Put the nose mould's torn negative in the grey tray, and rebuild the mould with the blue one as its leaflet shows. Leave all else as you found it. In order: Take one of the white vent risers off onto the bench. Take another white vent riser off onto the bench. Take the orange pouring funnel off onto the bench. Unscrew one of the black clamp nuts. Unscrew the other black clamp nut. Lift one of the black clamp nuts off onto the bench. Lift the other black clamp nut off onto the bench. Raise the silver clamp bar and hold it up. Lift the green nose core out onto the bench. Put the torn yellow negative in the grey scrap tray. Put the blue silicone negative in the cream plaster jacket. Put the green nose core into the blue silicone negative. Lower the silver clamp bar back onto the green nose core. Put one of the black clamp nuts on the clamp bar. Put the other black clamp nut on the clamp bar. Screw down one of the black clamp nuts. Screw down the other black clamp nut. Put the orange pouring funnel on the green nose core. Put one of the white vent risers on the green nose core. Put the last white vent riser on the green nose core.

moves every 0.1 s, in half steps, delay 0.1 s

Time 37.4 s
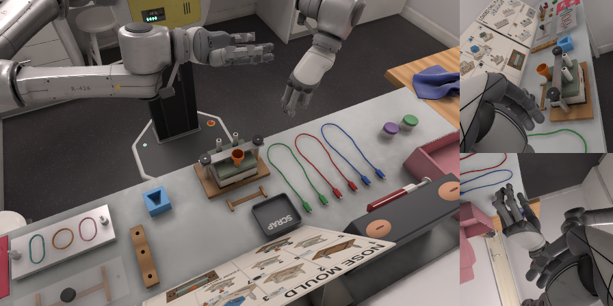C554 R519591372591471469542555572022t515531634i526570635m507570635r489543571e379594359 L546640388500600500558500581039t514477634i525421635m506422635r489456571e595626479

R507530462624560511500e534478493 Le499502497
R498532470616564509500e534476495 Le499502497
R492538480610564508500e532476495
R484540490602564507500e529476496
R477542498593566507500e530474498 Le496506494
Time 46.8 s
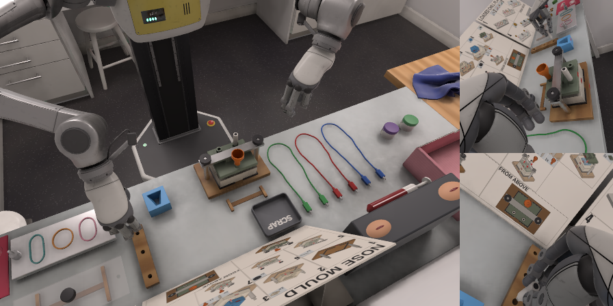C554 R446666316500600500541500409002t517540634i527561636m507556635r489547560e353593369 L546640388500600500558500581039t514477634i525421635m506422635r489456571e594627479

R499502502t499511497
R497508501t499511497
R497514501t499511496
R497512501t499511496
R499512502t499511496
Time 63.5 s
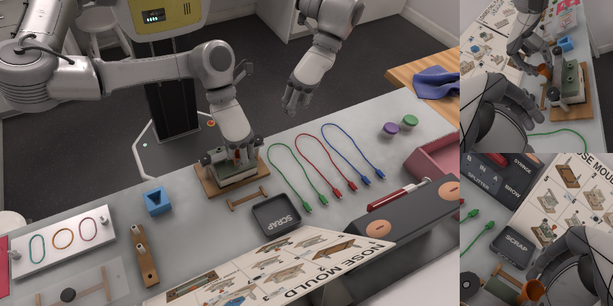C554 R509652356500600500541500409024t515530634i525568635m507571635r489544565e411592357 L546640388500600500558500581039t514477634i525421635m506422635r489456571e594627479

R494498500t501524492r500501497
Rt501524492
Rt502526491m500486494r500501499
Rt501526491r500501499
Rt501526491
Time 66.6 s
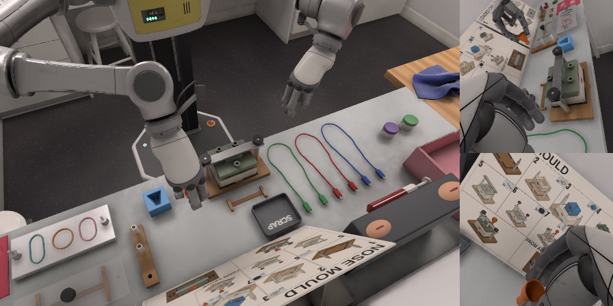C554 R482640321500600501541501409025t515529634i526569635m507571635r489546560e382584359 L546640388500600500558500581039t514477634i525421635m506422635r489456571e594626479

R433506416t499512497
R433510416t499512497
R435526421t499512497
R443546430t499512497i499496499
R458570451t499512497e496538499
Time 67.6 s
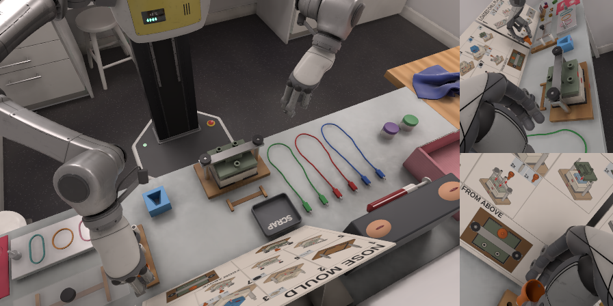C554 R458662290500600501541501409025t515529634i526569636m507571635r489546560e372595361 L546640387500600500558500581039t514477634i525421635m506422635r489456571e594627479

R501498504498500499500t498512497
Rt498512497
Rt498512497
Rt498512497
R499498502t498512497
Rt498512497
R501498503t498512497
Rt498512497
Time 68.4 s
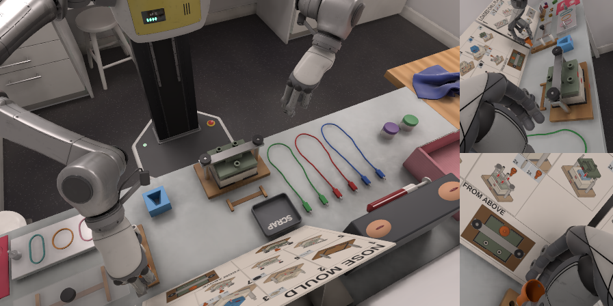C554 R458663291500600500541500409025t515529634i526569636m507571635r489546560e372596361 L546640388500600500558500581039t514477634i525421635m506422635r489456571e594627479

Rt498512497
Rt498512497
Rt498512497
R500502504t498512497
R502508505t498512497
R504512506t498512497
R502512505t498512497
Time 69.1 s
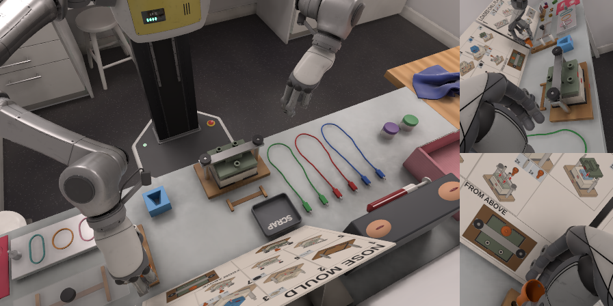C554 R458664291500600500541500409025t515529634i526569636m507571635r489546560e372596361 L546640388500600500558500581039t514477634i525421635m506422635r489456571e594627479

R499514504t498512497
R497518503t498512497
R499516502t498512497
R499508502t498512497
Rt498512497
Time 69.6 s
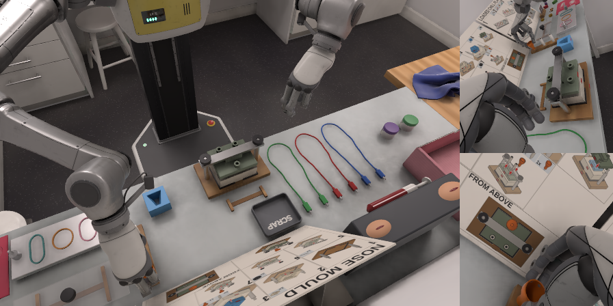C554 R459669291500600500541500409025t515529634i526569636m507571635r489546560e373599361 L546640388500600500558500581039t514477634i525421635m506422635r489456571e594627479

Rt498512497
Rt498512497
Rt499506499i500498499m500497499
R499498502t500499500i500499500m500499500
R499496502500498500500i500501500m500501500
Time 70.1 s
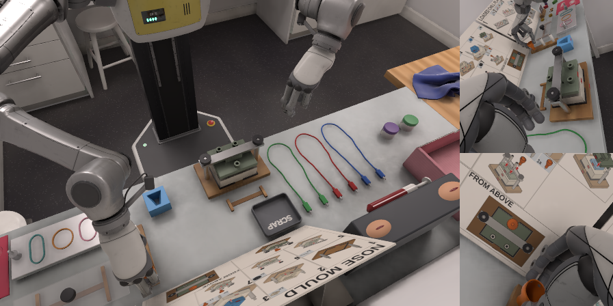C554 R459669291500600500541500409025t515529634i526569635m507571635r489546560e373600361 L546640388500600500558500581039t514477634i525421635m506422635r489456571e594627479

hold
Rt500500499i500502500m500501500
Rt500499500m500501500
Rt499495500i500505500m500505500r500500501
R499498502t499494500i500509500m500508500r500498505
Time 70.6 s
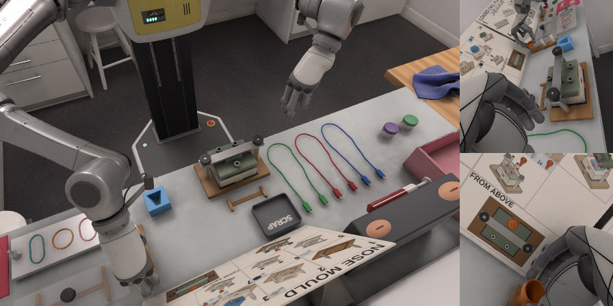C554 R459669291500600500542500409029t515527634i526571636m507573635r489546560e373599361 L546640388500600500558500581039t514477634i525421635m506422635r489456571e594627479

R499488502t500498500i500505500m500503500r500499506
R499472502t500499500i500504500m500502500r500499506
R501448509t500501500r500499506
R507428522
R518426543500494500500r500499504e496456501 Le499502497
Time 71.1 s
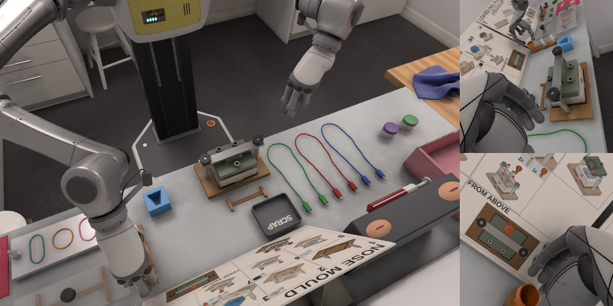C554 R458665291500600500542500409040t514522634i526578636m507578635r489545567e372596361 L546640387500600500558500581039t514477634i525421635m506422635r489456571e594627479

R529440566500484500500
R537462584500478500500
R541478592502476501500
R542486594502476501500 L492500497500496500500
R542488594502478501500 L479504488500488500500
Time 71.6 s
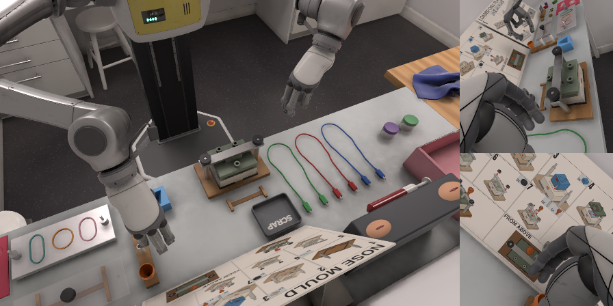C554 R467650309500600499554499416040t514523634i526579636m507579635r489544571e369589362 L546640388500600500558500581039t514477634i525421635m506422635r489456571e594627479

R542488594502478501500e512492496 L463508478500478500500
R543488597502478501500e519488494 L452512469500472500500
R543488597503478499500 L447514464498468499500
R542490594503478499500 L445514463498466499500
R541488592502476501500 L443514464498464499500
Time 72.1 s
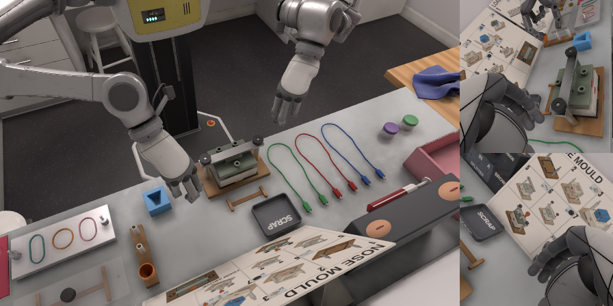C554 R478647334500600499570500428040t514523634i526579636m507579635r489544571e371587361 L536643381500600500541500591039t514477634i525421635m506422635r489456571e590631470

R540490589500474500500 L443514464498464499500
R532496576500480500500 L450512469500470500500
R521502553 L462510475501476498500
R512504530 L475506487499484497500
L489502496
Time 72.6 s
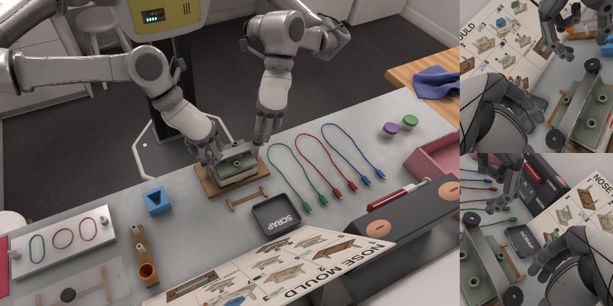C554 R487646354500600499581500441040t514523634i526579636m507579635r489544571e378588360 L523646372499600501513499599039t514477634i525421635m506422635r489456571e580636455

R500500504
hold
hold
R499518502 L500516500
R499534502t500501500i500497500m500498500 L500534500t500498500i500501500m500501500
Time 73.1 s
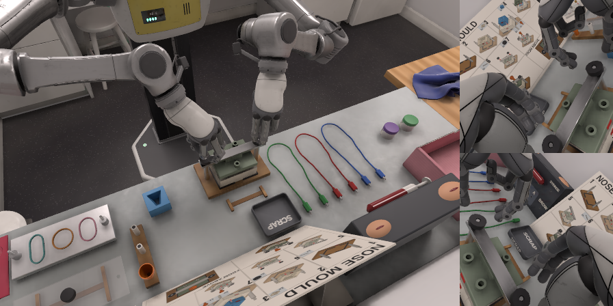C554 R488647355500600500581500441040t514523634i526579636m507579635r489544571e378588359 L522647371500600500510500600039t514477634i525421635m506422635r489456571e578637454

R499540502t501504500i500494500m500495500 L500540500t501495500i500504500m500504500
R499534502m500495500e505520498 L501534503
R499520502t501504501i500494500m500495500 L499518504t501496500i500504500m500504500
Rt500503501i500494500m500495500 L499506504t500497500i500504500m500504500
Rt501504500i500494500m500495500 Lt500497500i500504500m500504500
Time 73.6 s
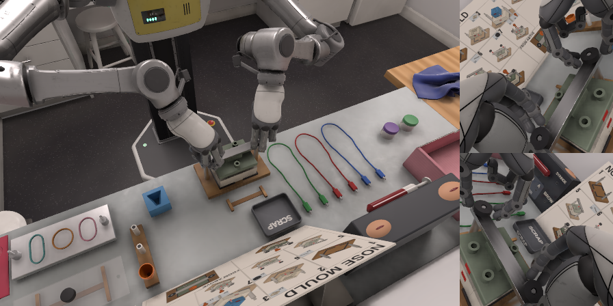C554 R488655355500600500581500441029t515527634i526572636m507573635r489544571e379594359 L522655371500600500510500600029t515472634i525426635m506426635r489456571e577642457

Rt501506500i500494500m500495500 Lt500497500i500504500m500504500
Rt501506500i500498500m500499500 Lt500501500i500504500m500504500
Rt500503499i499497499m500498499 Li500504500m500502500
Rt501509497i499495498m499495498r500500498 Lt500498500i501500500m500501500
Rt501513496i498492497m499492497r500500497 Lt501492499i500502499m500503499r500500498
Rt501514496i499491497r500500497 Lt501487497i499505498m500505497r500500497
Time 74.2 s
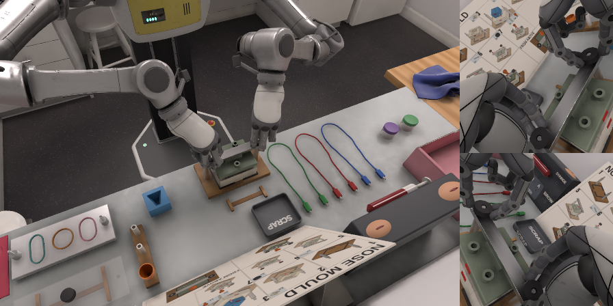C554 R488655355500600500581500441022t515530634i526568636m507570636r489544570e379594359 L522655371500600500510500600024t515471634i526430635m506430636r489456571e577642457

Rt501515496m500492497r500500497 Lt501486496i499506498m500507497r500500497
R499498502500492500500t501515496r500500497 L499498502500498500500t501486496i499507498m500508497r500500497
R499498502500462500500t501514496i498492498r500500497 L499496502500486500500t501487497r500500497
R499498502500428500500t501514496r500500497 L499496502500474500500t501487497r500500497
R497498501500414500500t501514496r500501497 L499498502500468500500t501487497r500500497
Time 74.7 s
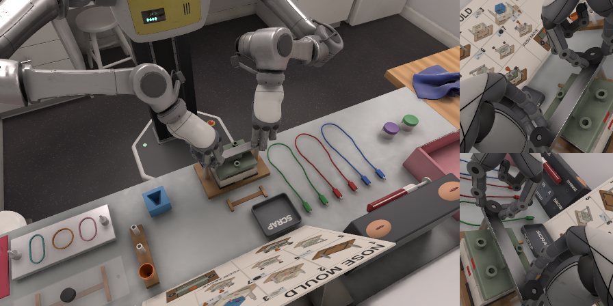C554 R488655355499600500590500457021t515531634i526567635m507569635r489544566e378592359 L522655371500600500503500600021t515469634i526431635m507431635r489456566e577642456

R497498501503416499500t501514496r500501497 L499498502500466500500t501487497i499506499r500499497
R498498499503420499500t501514496r500501497 L499498502500466500500t501487497r500499497
R498498499500422500500t500514496 L499498502500466500500t501487496r500499497
R500498500500422500500t500514496r500501498 L499498502501466498500t500487496
R500496500500420500500t500514496 L497498501501466498500t500487496r500499498
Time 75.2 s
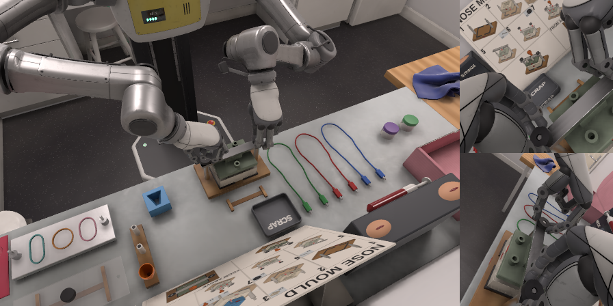C554 R488655355500600499595500531021t515531634i526567636m507569635r489545561e380581360 L522655371499600500472500596021t515468634i526431635m507430635r489455562e571645452

R500498500500416500500t500514496r500502499 L497498501501466498500t500487496e485494477
R502498501502412501500t500513496 L499498502500466500500t500487496r500498499e496478477
R502498501501408503500t500513496 L499498502500466500500t500487496e499472474
R501498503499404502500t500514496 L499498502500466500500t500487496e500468472
R501498503499400502500t500514497 L497496501500466500500t500487497e511446470
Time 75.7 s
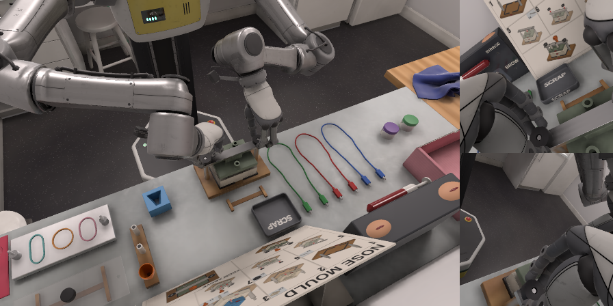C554 R488655355501600500545500590021t515531634i526567636m507569635r489547560e396590357 L522655371500600500444500583021t515469634i526432635m507430635r489453560e568643446

R501498503499398502500t500510498i499493498m500494498 L497496501502466501500t500490498i499504499m500506498e525416467
R501498503499398502500t500504499i500498499m500498499 L499498502502466501500t500497499i500501499m500502499e526400465
R501498503499404502500t500500499i500501500m500501500e593496515 L499498502500470500500t500500499i500499500m500499500e520404469
R501498503499442502500e562484512 Lt500501500e513432481
R501496503497490503500t500499500i500501500m500501500 L499496502502506501500i500499500m500499500e518450498
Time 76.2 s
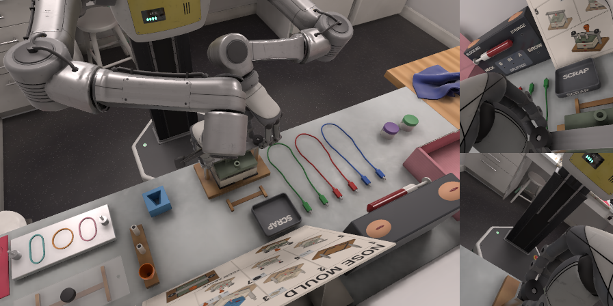C554 R488655355501600501460499592024t515530634i526569636m507570636r489547560e419592359 L522655371500600499422501563024t515470634i526431635m507429635r489453560e573623438

R499498504497544501500i500501500m500501500e480490497 L499496502502548501500t500501500i500499500m500499500e544436527
R499498504499586502500t500497500i499503500m500503500 L499498502500586500500t500502500i500497500m500497500
R499498502500606500500t499495500i499507500m500505500r500498503 L501496504500606500500t499504500i500496500m500496500e569458579
R499498502501608498500t499496500i499507499r500497507 L501496504499610502500
R497498501501604498500t500499501i500504500r500497507 L499496502499608502500t500501500i500497500r500502504
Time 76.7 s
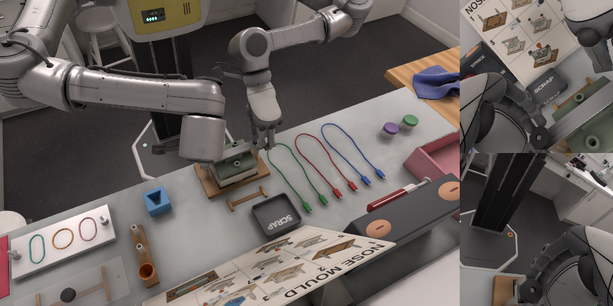C554 R488655355499600499518501598033t515526634i525574636m507575636r489546562e410589357 L522655371501600501473499596031t515474634i526427635m507426635r489453560e585609447

R496498500501602498500r500498507 L499498502499604504500m500499500r500503507
R496496500501596496500t500501500i500499500 L499496502499600504500r500503507e524448534
R497498503500592496500r500500503 L502494501499594504500i500499500r500501506
R497498503499586497500e448446513 L503496499499588504500
R497498501499580497500r500500501 L501496498499582504500r500500503
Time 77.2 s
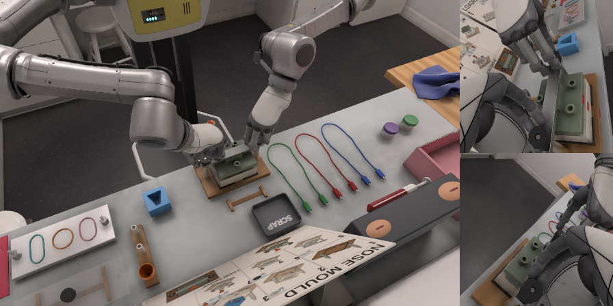C554 R488655355499600500588501548034t515526634i525576635m507576636r489543570e387582358 L522655371501600501559498581033t515474634i526425635m507424635r489456569e593597459

R499498502499574497500r500500501 L500496500499576502500
R499498508501570498500e469512503 L497496501499570502500
R498498510501572498500e463566497 L497496501499572502500r500500501
R497500503499584497500 L497498501500582500500
R499500502497594497500 L496498500500592500500
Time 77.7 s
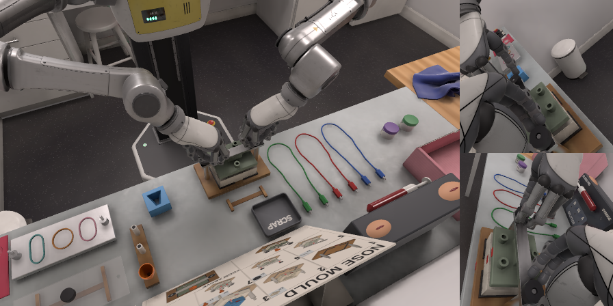C554 R488655355498600501598502482034t515526634i525576635m507576636r489543571e379579360 L523655371500600500597500525033t515474634i526424635m507424635r489456571e589593452

R501498503497600497500 L496498500502600501500
R501498503496604499500e558540487 L497498501502604501500
R503498503498608499500 L497498501500606500500e423500414
R503498503498608499500t500502500i500497500m500496500 L499498502501608498500t500498500i500503500m500503500
R501498503497608501500t501504500i500495500m500494500 L497498501501610498500t501496500i500504500m500505500e417474425
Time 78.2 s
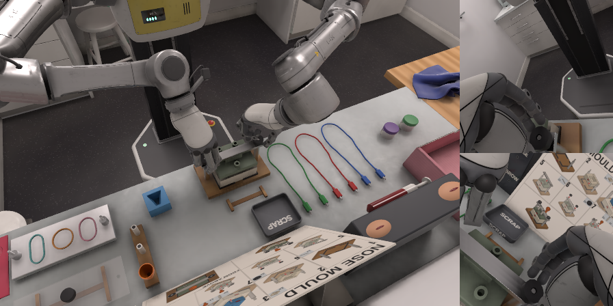C554 R488655355501600501543501410034t515526634i525576635m507576636r489543571e387592358 L522655371499600499579500438033t515474634i526424635m507424635r489456571e575597434

R500496504497588503500i500495500 L497498501501590498500i500504500m500505500e432458441
R500496504497548503500t501504500i500495500m500494500 L497496501501548498500t501496500i500505500m500505500
Rt500499500i500495500m500494500 Li500505500m500505500
Ri500495500m500494500 Lt500500501i500505500m500505500
R499498504499500502500t500502500i500499500m500498499 Lt500498500i499501500m500501500
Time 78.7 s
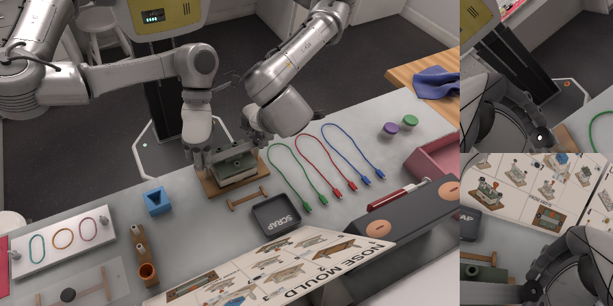C554 R488655355501600500494500400024t515528634i526569636m507569636r489543571e404596357 L522655371499600500538500408023t515470634i526430636m507431636r489456571e563591423

Rt501509498i499497498m500496497r500500498 Lt501492498i499503499m500503498r500500498
R501498504500494500500t501514497i499494498m499494496r500500497 L499500502500496500500t501486496i499505498m500505497r500500497
R501498503500460500500t501514496i499492497m499492496r500500497e467488498 L499500502500460500500t501486496i499507498m500506497r500500497
R499496502500418500500t501513497i499492498r500500497 L501498504500418500500t501486496i499508498m500508497r500500497e547496534
R501496503500396500500t501513497m500493498r500500497 L501498504500398500500t501487497r500500497
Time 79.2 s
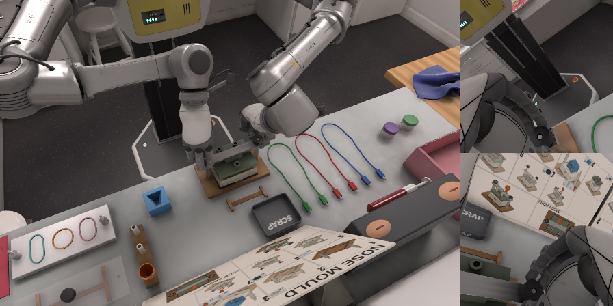C554 R488655355500600500514500401021t515530634i525568635m506567635r489543568e401595357 L522655370500600500556500417021t515468634i526431635m507432635r489456568e565592424

R499496504501392498500t501513497r500500497 L501498504500392500500t501486496m499507498r500500497
R499498504501392498500t501514497r500501497e414480513 L501498504497394501500t501486496r500500497e569488572
R499498504501394498500t500513497r500501497 L501498503497396501500t501485496m499506498r500499497
R499498504501400498500t500513497r500501497 L501498503499402504500t501485496m500505498r500499497e550468567
R499498504503404497500t500513496r500501497 L503498503499408504500t501485496r500499497
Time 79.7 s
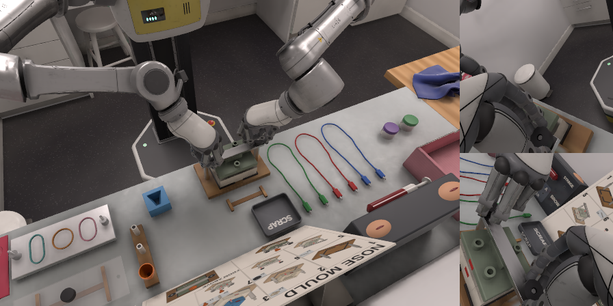C554 R488655355498600499590501456021t515531634i525569635m506568636r489544564e379588359 L522655370501600501600499498020t515469634i526431635m506433635r489456564e582587441

R497498501503414497500t500513496 L500498504497416501500t501485496
R498498499501424498500t500513496r500501498 L501498503497422501500t501486496m500506498r500499498
R500498500500428500500t500513497r500502499e530500494 L501498503497426501500t501486496
R499498502502430501500t500512497 L499498504498430499500t501486497r500499499e513492524
R499498502502428501500t499513497 L496500505498428499500t501487497
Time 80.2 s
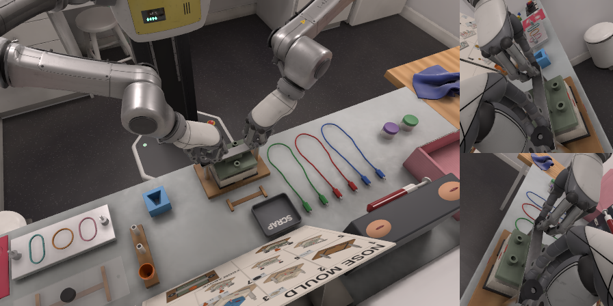C554 R488655355500600499598501522021t515531634i526569635m506567635r489546560e381577360 L522655371500600501579499561020t516468634i526431636m507432635r489454560e589575453

R501498503502420501500t499512497 L498500506497418501500t501487496
R499496504502410501500t499512496 L499500504497408501500t501486496
R499498502502402501500t499513496 L497500503498400499500t501487496
R499498502501398503500t499513496 L497498501498394499500t500487496
R499498502499394502500t499513497e613520501 L497498501498392499500t500487496
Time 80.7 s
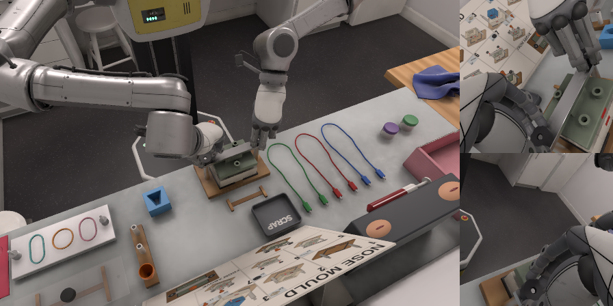C554 R488655355501600500547499588021t515531634i526569636m506567636r489547560e395589357 L522655371500600501504499600020t515468634i526431636m507432635r489454560e591587455

R499498502499390502500t499508498i499495498m500496498e619500507 L497498501499390497500t500491498i499505499m500504499
R499496502499390504500t500502500i500499500m500499500 L497498501499390497500t500497500i500501500m500501500
R499496502499406504500t500499500i500501500m500501500e593498515 L497498501501406496500t500499500i500499500m500499500e435514421
R499498502499448504500 L497498501501450496500t500499500i500498500m500498500
R499498504499500504500t500499500i500500499m500501500 L496498501501500496500t500499499i500498500m500498500
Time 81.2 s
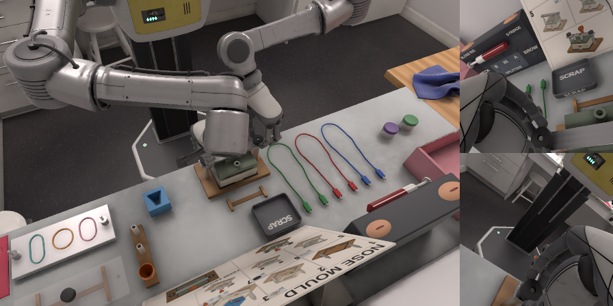C554 R488655355502600501459500591024t515530634i526571636m506568636r489547560e419591359 L522655371499600500424499565023t515471635i526431636m507432635r489454560e579594437

R497498503499554504500t500499500i500501500m500501500 L497498501501554498500t500500499i500498500m500498500
R497498501499592502500t499496500i500503500m500504500e435498487 L497498501500590500500t500503499i500496500m500496500e555486565
R497498501500606500500t499495500i500505501m500507500r500498504 L499498502498606499500t499505500i500495500m500494500r500502504
R497498503501606498500t499495500i500504500r500497507e403490492 L499496504498608499500t499504500r500503507
R497498503501604498500t500499500r500497507 L501498504499606502500t500501501i499498500r500502508
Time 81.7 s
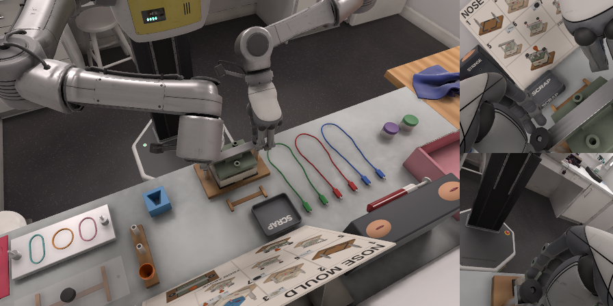C554 R488655355499600500522501598033t514525634i526574636m506574636r489546562e409590357 L522655371501600501477499597032t515474634i526425636m507426635r489455562e586592446

R496496501501600498500t500501500r500499506e409474503 L501498503499604504500r500501506e524460549
R496498501501596498500r500499504 L501498503499598504500t500499500r500500504
R497498501499590497500r500500503 L500496500499592502500r500500503
R497498503499582496500e453448513 L500494500499582502500
R497498501499574496500 L501494498499574502500e483474477
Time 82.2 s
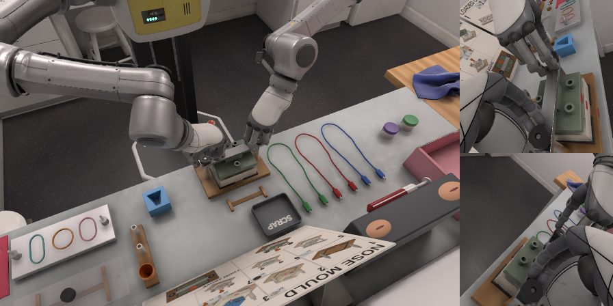C554 R488655355498600499585502552034t514525634i526576636m506576636r489543570e387581358 L522655371502600501556499583034t514474634i525424636m507424636r489457570e591579456

R497498503499570497500e481458512 L500496500499570502500e492524476
R500498506501568498500e475508504 L497498501501568503500
R499498508501572498500 L497498503502572501500
R498502506499584497500 L495496502502582501500
R499500504499594497500 L495498502502592501500
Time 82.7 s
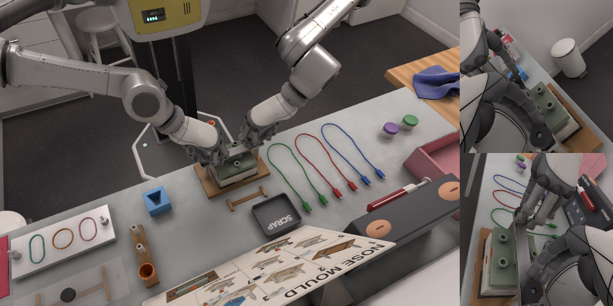C554 R488655355499600501598502482034t514525634i526576636m506576636r489544571e379576360 L523655371501600499597499525034t514474634i525424636m507424636r489457571e588582450

R502498501499600497500 L497498501502598501500e445540422
R502498501498604499500 L497498501502602501500
R501498503497608501500 L497498503503606499500
R500500504497610501500t500503500i500496500m500496499 L496500505503608499500t500497500i500504500m500504500e419512419
R501498503497610501500t501505500i500494500m500494499e609516493 L497498503501610498500t501496500i500506500m500505500
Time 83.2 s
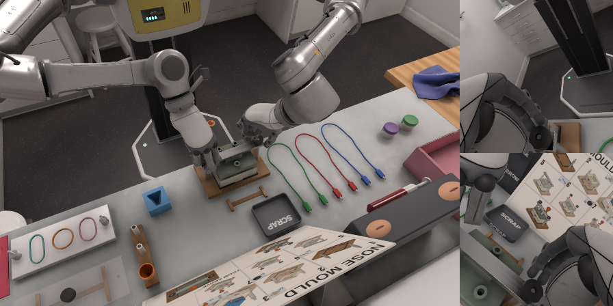C554 R488655355500600502543501410034t514525634i526576636m506576636r489544571e387590358 L522655371499600499578500438034t514474634i525424636m507424636r489457571e575592433

R500496504497588503500 L497496501501588496500t501496500i500506500m500506500e431490443
R500494504497544503500t501504500i500494500m500495500 L497494503501546496500t501496500i500506500m500506500e459482468
R501498504497510503500t500499500i500494500m500496500 L499496504501512496500t501497500i500501499m500501499
R501498503t500501500i500498500m501500500 L499498502501498498500t500499500i500502499m500502499
R501498503499476502500t501507498i499497498m500498498r500500499 L499498502500476500500t500493498i500504498m500504498r500500499e506500502
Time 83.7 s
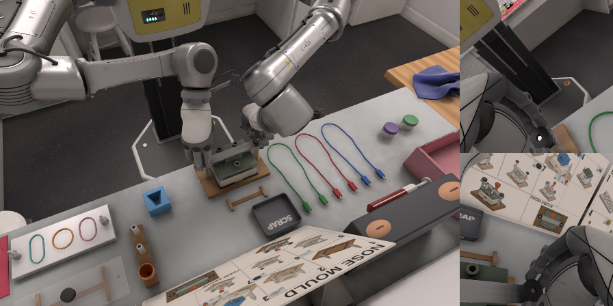C554 R488655355500600500496500400025t515528634i526569636m506570636r489544571e404592357 L522655371500600500539500408024t515470634i526430636m507429636r489457571e563589423

R499498502500436500500t501513497i499495498m500496498r500500497 L499498502500436500500t501488497i499507499m500507498r500500497
R499498504500404500500t501514496i499493497m500494497 L499498504500404500500t501489497i499508499
R497498503500392500500t501513496i499494498m500494498r500500497e401486508 L501498504499392502500t501488496i498508498m500508497r500500497
R497498501501392498500t501513497i499493498r500500497 L501498503499394502500t501488497r500500497
R497496501501394498500t501513497r500500497e425472513 L501496503499396502500t501487497m500506498r500500497e563482572
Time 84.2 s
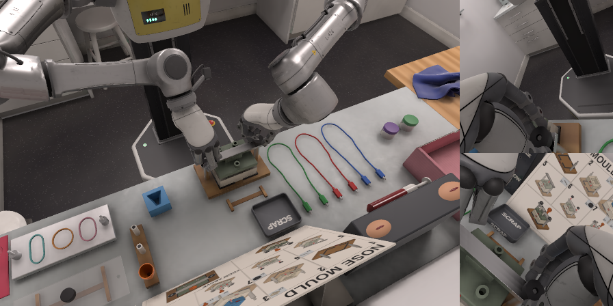C554 R488655356498600500561501421021t515531633i526568635m507570634r489544568e389590358 L522655371501600500589499455021t515469634i526432635m507431635r489457568e574588432

R497498501501398498500t500513497r500500497 L501496503499400502500t501487497i499506498r500500497
R497498501501402496500t500513497m500493498r500501497 L501498503497406501500t501487496r500499497e543462563
R498498499503412497500t500513496r500501497 L501498503497414501500t501487496r500499497
R499498497501422498500t500513497r500501497 L501498503497420503500t501488496r500499497e517446540
R499498497501430498500t500513497r500501498e529480498 L502498501497428501500t501488497
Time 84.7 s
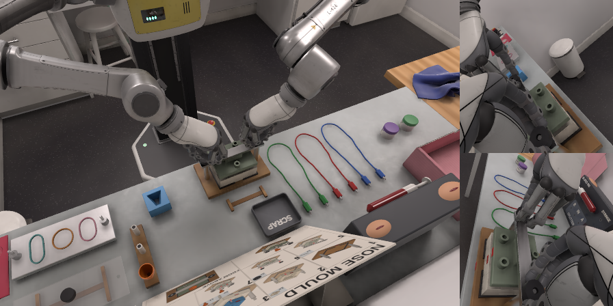C554 R488655356499600500599501490021t515531634i526568635m507570635r489545563e379577360 L522655371501600501595498531021t515469634i526431635m507431635r489456563e587579449

R501498498501434498500t500513496r500501498e522530491 L501498503497432501500t501488497r500499498e503458520
R501498498500434500500t500513496m499494498r500501499 L497498503499434502500t501489497i498508498m499507497e515512523
R500498500500430500500t500513497r500501499 L499498504499430502500t501488497r500498499e525564524
R502498501502420501500t500512497 L501498504498418499500t501488496i499507498
R502498501502410501500t500513497 L499498502496406499500t501488497
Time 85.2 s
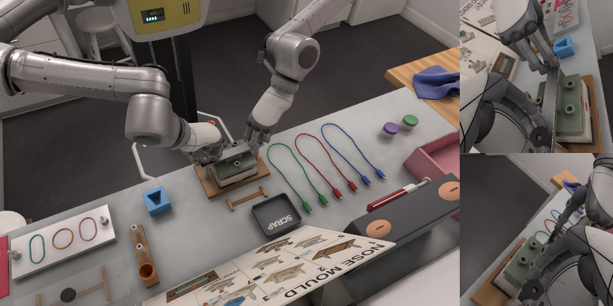C554 R488655355500600499583500556021t515531634i526568635m507570635r489546560e385580359 L522655371500600502551498586021t515468634i526431635m506431635r489454560e590576456

R502498501502402501500t500513497 L499498502496400499500t500489497
R502498501499396502500t500513497e608530497 L499498502497396501500t501488497i498507498
R503498503499394502500t500513496 L499498502498392499500t501488497e460524430
R503498503499392502500t500507498i499496499m500496499 L499496502499392497500t500493498i499504499m500503499
R503498503499390502500t500501500i500499500m500499500e610508515 L498496499501392498500t500499500i500501500m501500500
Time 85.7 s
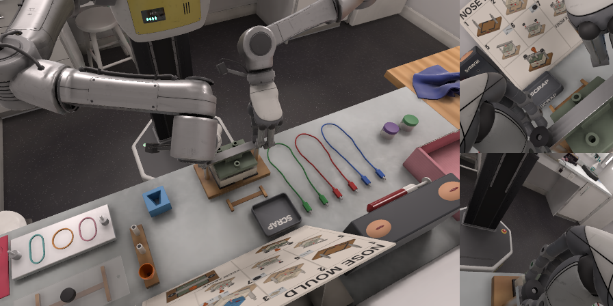C554 R488655355501600500505500600022t515531634i526568635m506569635r489546560e406590357 L522655371499600500461499592021t515469634i526431635m506431635r489453560e587590448

R503498503499410502500t500499500i500501500m500501500 L497496501501410498500t500500499i501499500m500499500
R502498505499452504500 L499496504501452496500t500500499m500498500
Rt500499500i500501500m500502500 Li500498500
R499498504499498502500m500502500 Lt500501500m500498500
Rt499496500i500504500m500504500 L497498501t499503500i500496500m500496500
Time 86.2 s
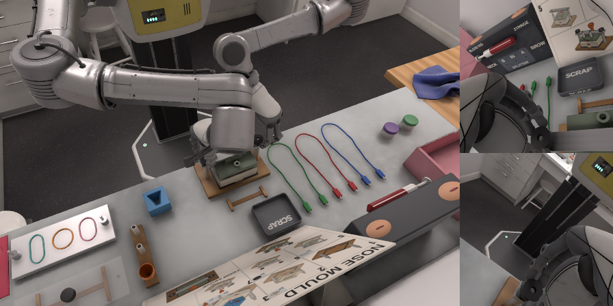C554 R488655355500600500456500590026t515529634i527570636m506571635r489546560e422591359 L522655371500600500421499561025t515471633i527429635m506430635r489453560e577593435

Li500497500
Ri500504500r500499502 Li500496500m500497500r500501502
Ri499502500m500501500r500498505 L497498501t500501501i499498500r500502506
Rm500501500r500497507 Lr500503507
Ri499501500r500498507 L497498501m501499501r500502507
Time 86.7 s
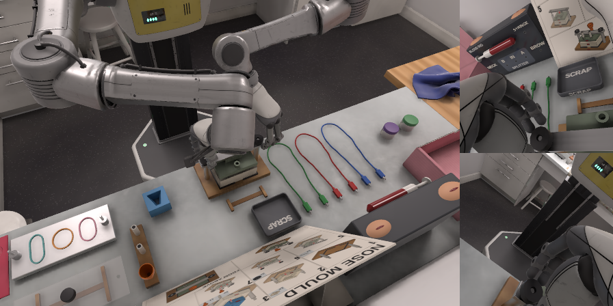C554 R488655355500600500456500590033t514525634i526575636m507575635r489545563e422591359 L522655371500600500421500561033t515474634i526425635m506425635r489455564e576593434

Rr500499506 Lr500501505
hold
R497498501500504500500r500500502 L499500502498504499500r500500502e502494501
R497498501500540500500 L499500502500540500500
R499498502500582500500t500501500r500500501 L499498502500582500500
